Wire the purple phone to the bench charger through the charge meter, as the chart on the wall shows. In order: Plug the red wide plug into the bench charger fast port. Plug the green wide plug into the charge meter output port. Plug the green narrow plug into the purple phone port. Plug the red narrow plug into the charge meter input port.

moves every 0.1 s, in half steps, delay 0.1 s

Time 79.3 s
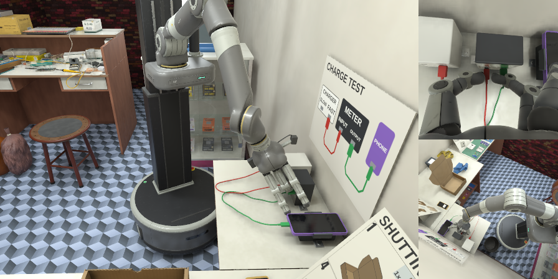C531 R564647425555584496502494400011t500481658i530624657m500516660r470619662e499516487

R493502504491506499500r500505495
R492502503490506501500
R492502503492506501500r500505496
R493508504494504500500r500505496
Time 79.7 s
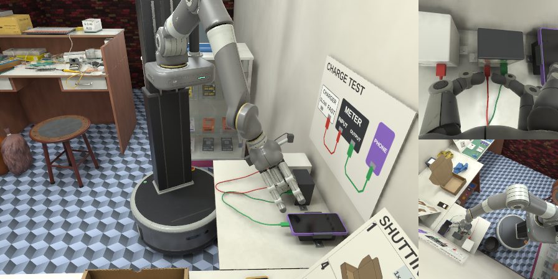C531 R563648425554583487497487401011t500482658i530624657m500516660r470619662e495512487

R494512502494504500500r500505496
R496508501e497502499
Re507500502
Rr500502498
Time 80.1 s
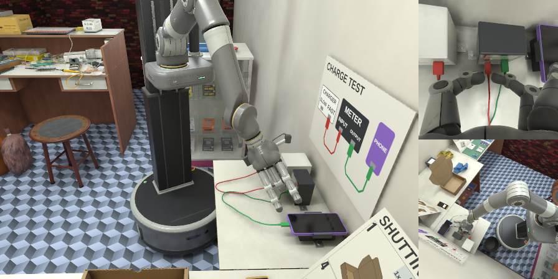C531 R561649425554582482494483402011t500482658i530624657m500516660r470623658e493512486

hold
R500502500
hold
hold
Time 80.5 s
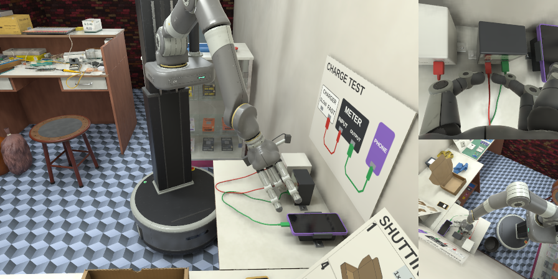C531 R561650426554582482494483402011t500482658i530624657m500516660r470623659e493512486

hold
R500500500
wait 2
Rt500505500m500495500r500502498
hold
Rt500505500m500495500
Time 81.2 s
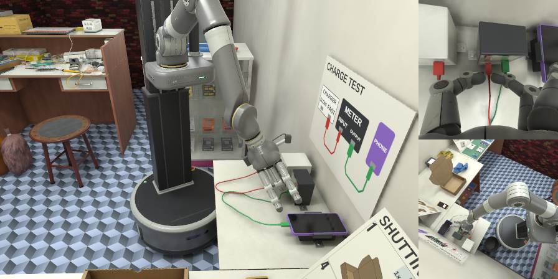C531 R562650426554582482494483402007t500484658i530624657m500514660r470623659e493512486

Rt500500499m500499499
Rt500505496i500497502m500490494r500501499
Rt500510492i500493506m500482488r500497502
Rt500515490i500492506m500476484r500493505
